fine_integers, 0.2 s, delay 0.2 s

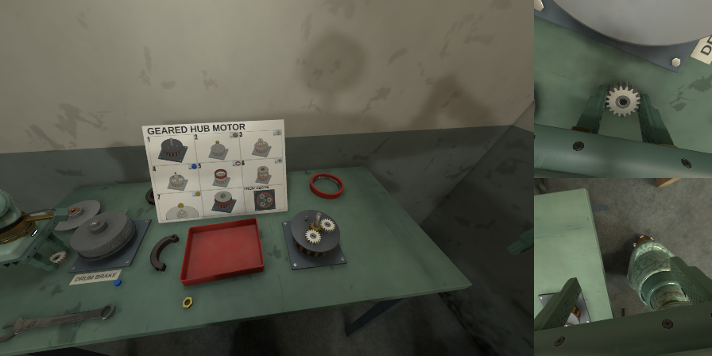R 318 -356 234, 0 -1 -100, -92 -38 1, 110. L 306 608 12, 0 0 -100, -91 -42 0, 38. Base. Camera 176 14 481, 76 13 -64, 17 -99 0
31835,-35599,23371,26009,-17416,68,11000,30602,60773,1204,-26439,16941,42,3782,0,0,0

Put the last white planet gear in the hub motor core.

31853,-35596,23370,26007,-17417,66,11000,30547,60761,3762,-26195,17437,160,2790,22,-8,0
